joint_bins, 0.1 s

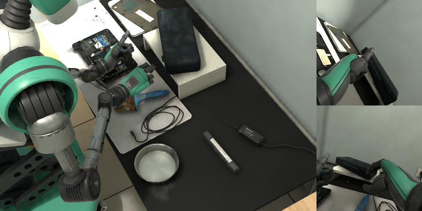R joints 29 23 -55 105 111 36 -69, 533 52 146, 57 48 -67, 79 -7 61, 32, tips 15 23 125, 24 70 125, 6 70 125, -10 40 66, -21 39 59. L joints 9 8 -13 90 45 31 52, 574 180 129, 86 -51 2, -51 -86 -2, 0, tips 67 -94 80, 23 -42 60, 6 -41 60, -12 -35 47, -29 -43 56. Torso joints 6. Camera 126 -988 1412, 24 56 -79, 88 -47 -6

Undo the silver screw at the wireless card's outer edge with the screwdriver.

128 128 128 128 128 128 128 84 128 128 128 128 128 128 128 128 128 128 128 128 128 128 128 128 139 123 131 126 125 137 0 128 128 128 128 128 128 128 128 128 128 128 128 128 128 128 128
